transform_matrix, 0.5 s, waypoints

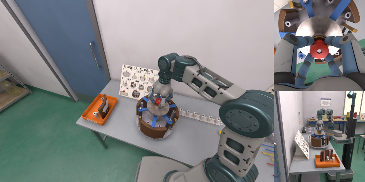R 427 161 262, 0 0 -100, -96 -29 0, 44, tips 0 -31 159, 31 0 159, 0 32 159, -32 0 158. Base. Camera 18 185 738, 68 20 -71, 28 -96 0
matrix: 0.293 -0.956 -0.003 0.427 -0.956 -0.293 0.000 0.161 0.000 0.003 -1.000 0.262; gripper: 0.044; thumb: 0.000 -0.031 0.159; index: 0.031 0.000 0.159; middle: 0.000 0.032 0.159; ring: -0.032 0.000 0.158
base: 0.000 0.000 0.000

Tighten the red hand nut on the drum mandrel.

matrix: -0.308 -0.951 0.004 0.427 -0.951 0.308 0.000 0.162 -0.001 -0.004 -1.000 0.261; gripper: 0.026; thumb: 0.000 -0.012 0.148; index: -0.001 0.000 0.141; middle: 0.000 0.000 0.141; ring: -0.002 0.000 0.142
